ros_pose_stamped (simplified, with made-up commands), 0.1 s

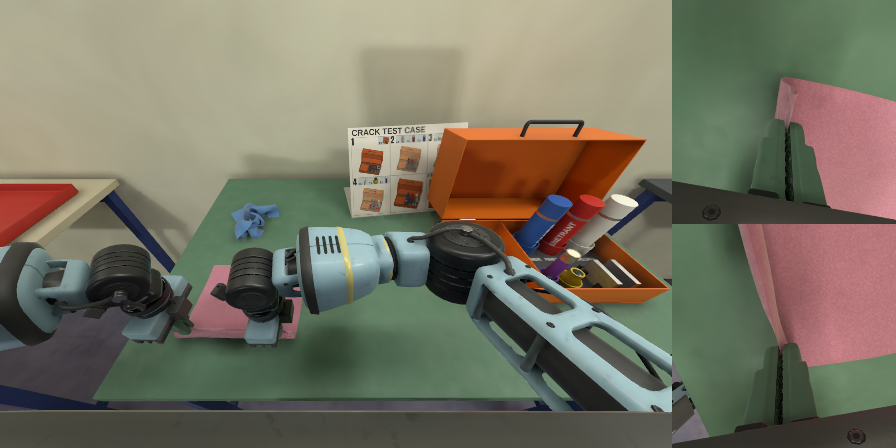R 336 128 49, 2 2 -100, 100 0 2, 2. L 342 328 49, 1 1 -100, 100 -1 1, 2. Base. Head 0 44. Camera 149 0 549, 72 0 -70, 0 -100 0
right_pose: {position: {x: 0.3362, y: 0.1281, z: 0.0490}, orientation: {x: -0.706, y: -0.708, z: -0.013, w: 0.001}}
right_gripper: {position: 0.0020}
left_pose: {position: {x: 0.3418, y: 0.3276, z: 0.0490}, orientation: {x: 0.711, y: 0.703, z: 0.007, w: 0.001}}
left_gripper: {position: 0.0021}
base: {forward: 0.0000, left: 0.0000, turn_left: 0.000}
head: {pan: 0.001, tilt: 0.769}

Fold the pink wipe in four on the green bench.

right_pose: {position: {x: 0.3532, y: 0.1281, z: 0.0630}, orientation: {x: -0.705, y: -0.709, z: -0.011, w: 0.002}}
right_gripper: {position: 0.0000}
left_pose: {position: {x: 0.3589, y: 0.3276, z: 0.0630}, orientation: {x: 0.711, y: 0.703, z: 0.004, w: -0.002}}
left_gripper: {position: 0.0000}
base: {forward: 0.0001, left: -0.0002, turn_left: 0.000}
head: {pan: 0.001, tilt: 0.770}
